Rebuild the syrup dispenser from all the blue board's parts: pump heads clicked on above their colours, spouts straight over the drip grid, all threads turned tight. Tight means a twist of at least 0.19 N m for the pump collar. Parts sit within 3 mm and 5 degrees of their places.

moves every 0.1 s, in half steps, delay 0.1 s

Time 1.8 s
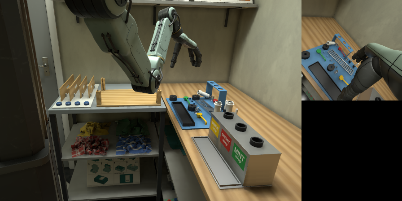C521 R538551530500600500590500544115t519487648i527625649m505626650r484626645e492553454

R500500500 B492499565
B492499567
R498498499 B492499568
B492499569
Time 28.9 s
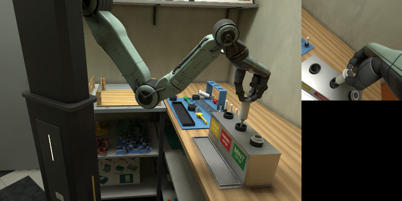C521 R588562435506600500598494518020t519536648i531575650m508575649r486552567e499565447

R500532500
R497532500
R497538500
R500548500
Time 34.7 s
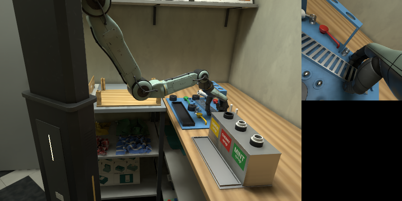C521 R595622533502600500598498521055t519519649i531593650m508593650r487548580e486573489

Rt501505499i500498499m500498499
Rt501518497i499495499m500495498r500501497
Rt502528495i499491498m500491497r500500496
Rt502528495i499488498m500489497
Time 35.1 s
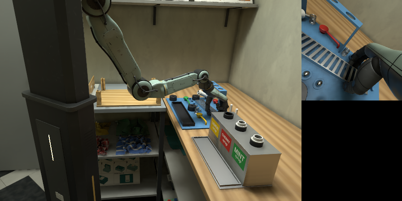C521 R595622533502600500598498521052t519520648i531591650m508592650r487549578e487573489

R500492500t502527495i499486498m500487497r500500497
R500480500m500486497r500500497
R497470500r500500497
R493464499r500500497
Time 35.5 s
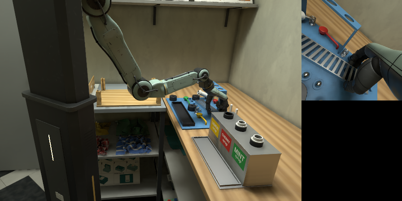C521 R595620533502600500598498521051t519521648i531591650m508592650r487549574e487573489

R491462498r500501497
R491464498
R493474499r500501497
R497488500
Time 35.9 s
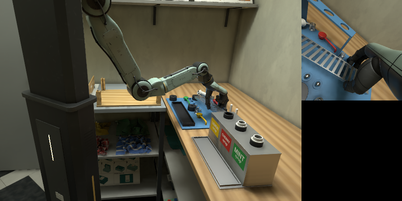C521 R593612533503600500598497521051t519521648i531591650m508591650r487549571e486573489

hold
Rr499501498
hold
R491490495
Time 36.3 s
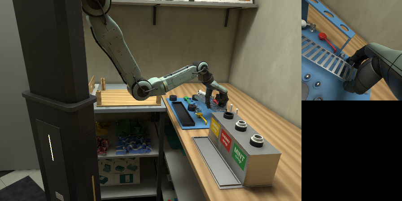C521 R593611533502600500598498521051t519521648i531591650m508591650r486550568e486573489

R475474490
R453468482501504498500
R429470476504506495500
R413480470504506495500
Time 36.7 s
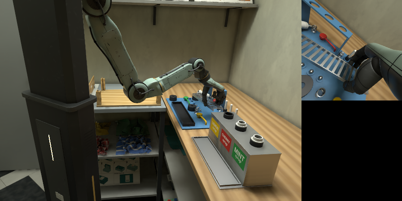C521 R586606530504600501598496519051t519521648i531591650m509591650r486551567e482576487

R406488467504506495500
R404498465505508497500
R405506464505508497500
R413514467503506497500t503527495m499487497r500501500
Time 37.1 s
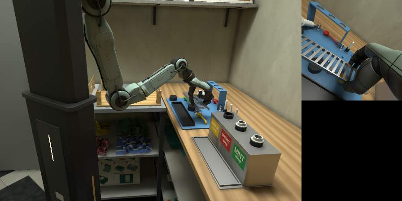C521 R566604523508600504599491513051t519521648i531591650m509591650r486551567e462583479

R425522472503504497500
R444528480503504497500
R466532488
R484526495
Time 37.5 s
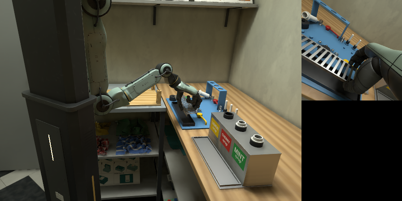C521 R551609517512599506599488510051t519521649i531591650m508591650r486552567e444585470

R494512498
hold
hold
R497512500
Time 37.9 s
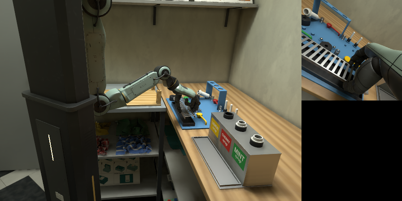C521 R550612517511599506599488510051t519521649i531591650m508591650r486552567e440585469

R496526499503500500500
R496526499
R497516500
R493508499
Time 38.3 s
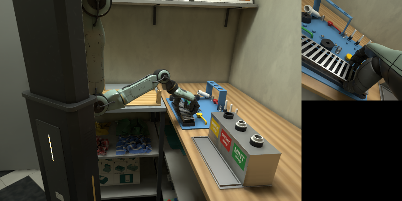C521 R549616517511599507599488510051t519521649i531591650m508591650r486552567e439585468

R490504500500500503500
R493502499501500506500
R497502500499500507500
R502502501500500510500
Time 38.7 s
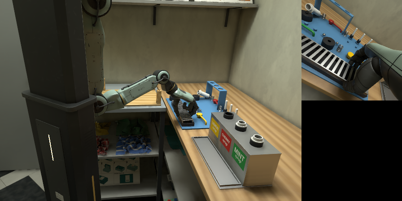C521 R547617517509599506599490510051t520521649i531591650m508591650r486552567e438585468

R504502501500500510500
R503500500499500507500
R503500500501500506500
hold
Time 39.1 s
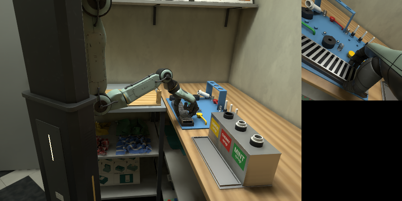C521 R548618517503600506599497510051t520521649i531591650m508591650r486552567e442585469

hold
R500502500
hold
R500502500499500502500t501521496i499490498m500491498
Rt500507499i500497499m500497499
Rt500499500i500501500m500501500
